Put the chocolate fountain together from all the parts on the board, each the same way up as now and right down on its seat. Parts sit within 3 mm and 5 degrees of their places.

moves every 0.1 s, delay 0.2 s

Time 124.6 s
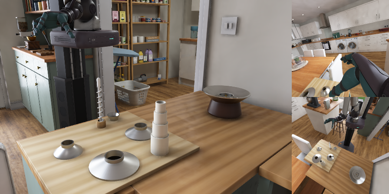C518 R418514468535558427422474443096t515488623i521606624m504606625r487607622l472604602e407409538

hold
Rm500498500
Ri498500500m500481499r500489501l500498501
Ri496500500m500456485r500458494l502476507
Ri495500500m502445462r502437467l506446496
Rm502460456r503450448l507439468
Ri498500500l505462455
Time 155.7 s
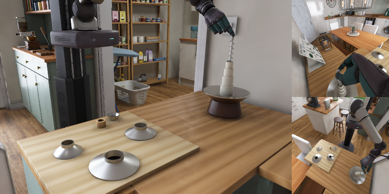C518 R584520493563577485478500403000t516538624i516558625m507545563r490543556l478542551e478446516

R498545501
R499538501
R499532501
R499524501
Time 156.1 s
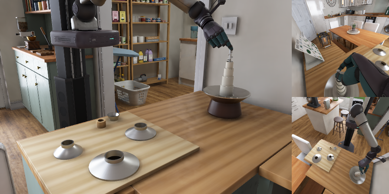C518 R584534493562577485478500403000t516538624i516558625m507545563r490543556l478542551e481453515

R498520500
R498514500
hold
hold
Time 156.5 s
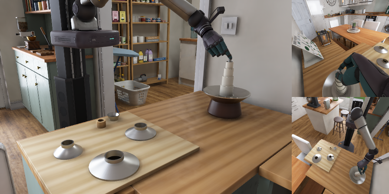C518 R585540493563577485478500402000t517538624i516558625m507545563r490543556l478542551e483456515

hold
R498506500t500518493i503481492
R498503500t499500500i500499500
R498501500t500498500i500502500
R498499501t500497500i499504500
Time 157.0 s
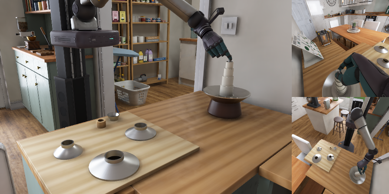C518 R584540493563577485478500402000t517537624i517558625m507545563r490543556l478542551e483456515

Rt499490500i499510500m500500502r500499502l500499501
Rt499488500i499511500m500497504r500500504l501497503
Rt498492500i499506500m499499505r500499504l500499504
Rt499498500m499500506l500499503
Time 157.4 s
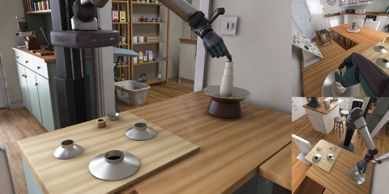C518 R584541493562577486478500402013t516528624i516568626m507544565r490543558l478541552e483455515

R499499499i499498500m500500506r500497504l500499505
Ri500499500m500500506r500498504
R494496499500501500500t500488500i500511500m500499503r500499504l501500504
R487492498500502500500t499480500i500519500m500500502r500500502l501500502
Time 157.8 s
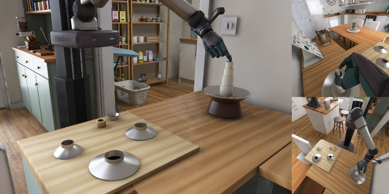C518 R584540493562577486478500402016t515525624i515569626m507543572r490540563l478539558e483455515

R475491493500504500500t500482500r500500502
R462496485500507499500
R453506478499510499500
R447515471499513499500e482496485
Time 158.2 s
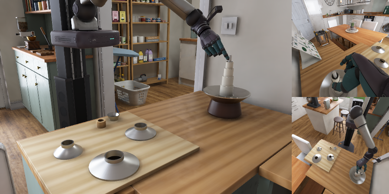C518 R578539491562577483474500403044t515506624i515587626m506543574r490540566l479539560e479451514

R445522468499514499500
R444525465499514499500
R444525464499513499500
R444525463499512499500
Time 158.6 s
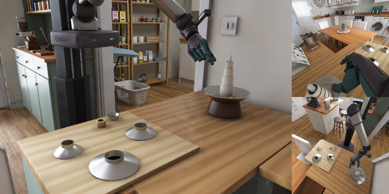C518 R560545481559576473460499409045t515505624i515588626m506543574r490540566l479539560e473450509

R445525462499512499500
R446524461499512499500
R447524460499513499500
R447523459499513499500e482512480
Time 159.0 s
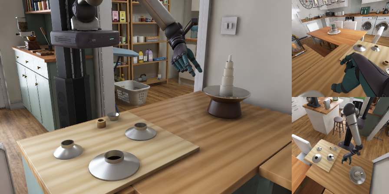C518 R542553468556575464447499415045t515505624i515588626m506543574r490540566l479539560e468451503

R447522459499513499500
R448522457499512499500
R449521457499513499500
R450520456499513499500
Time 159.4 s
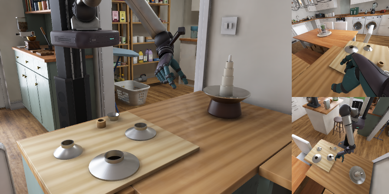C518 R524561453551574456435499424045t515505624i515588626m506543574r490540566l479539560e462455497

R450519455499513499500
R450519454499513499500
R451518453499513499500e480519483
R452518453499513499500e480520484
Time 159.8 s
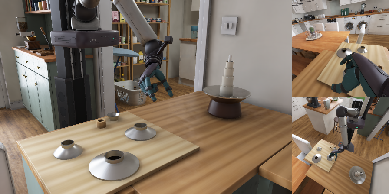C518 R508568438545573448425499434045t515505624i515588626m506543574r490540566l479539560e456460492

R452517452499513499500e480523484
R452517452499513499500
R454516451499514499500
R456517452499516499500
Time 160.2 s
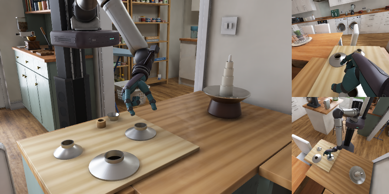C518 R492574421537571441416499446045t515505624i515588626m506543574r490540566l479539560e449467486

R459517454499515499500
R464517458499511499500
R472515465499507499500
R481513474
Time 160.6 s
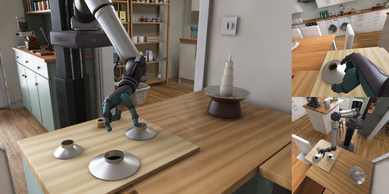C518 R478580405528571435408500461045t515505624i515588626m506543574r490540566l479539560e445476483

R490510484500502500500
R495506492
hold
hold
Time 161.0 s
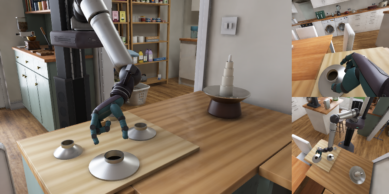C518 R473584398526570434407500464045t515505624i515588626m506543574r490540566l479539560e444482482

R500499501
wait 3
R500499502
R501499503
hold
R501499502
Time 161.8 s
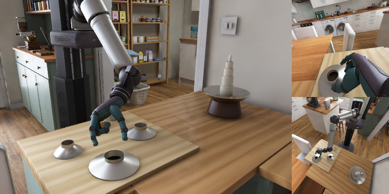C518 R473584397525570434407500464045t515505624i515588626m506543574r490540566l479539560e444482482

hold
hold
R502505496
R504510490
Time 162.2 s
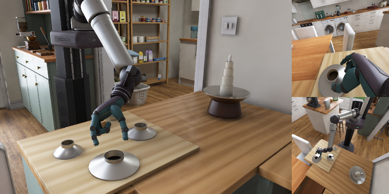C518 R473584398526570434407500464045t515505624i515588626m506543574r490540566l479539560e444482482

R505515486
R506516485t499505500i500496500
R505514487
R504511489t500505500i500496500
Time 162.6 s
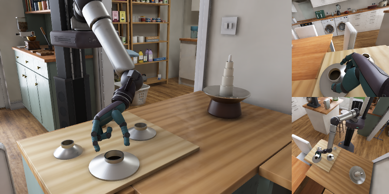C518 R475589394526571434407500464044t515506624i515587626m506543574r490540566l479539560e446489482

R502507493t500504500i500496500
R501504496t500504500i500496500
Ri500495500
Rt500503500i500495500
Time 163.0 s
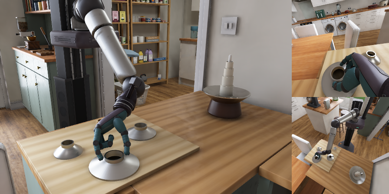C518 R476592390525571434407500464035t515512624i515581626m506543574r490540566l479539560e447495482

Rt500503500i500495500
Rt500504500i500499500
Ri501494499
Rt501512499i501486498m500500498r500500498l500500498
Rt502520497i502478496m500500497r500500497
Rt502522496i502479495m500500497r500500497l501500497
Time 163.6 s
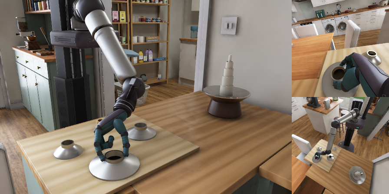C518 R476592390526570434407500464031t515514625i515577625m507543574r490540566l479539559e447495482

Rt502524495i503478495m500500497r500500497
Rt502524495m500500497r500500497l501501497
R502494504i502478495m500500497r500500497
R506484508500499500500m500500497r500500497l500500498
